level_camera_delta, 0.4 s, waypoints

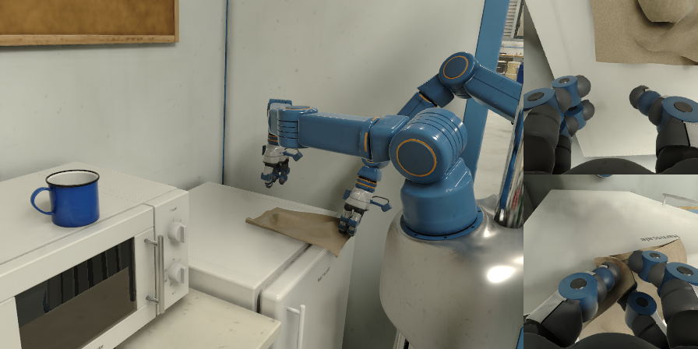R 286 556 1259, -27 94 -20, -47 -31 -83, 0, tips 0 -2 115, 15 26 116, -18 12 121. L 61 472 1419, -3 100 0, -49 -1 -87, 36, tips 0 30 115, 15 -29 118, -15 -29 117. Camera 1426, 1 31 95, 100 -5 0

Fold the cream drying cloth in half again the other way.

R500499500t500505497i500499500m503491496 L488477481499500496500t500500500i500501500m500500500
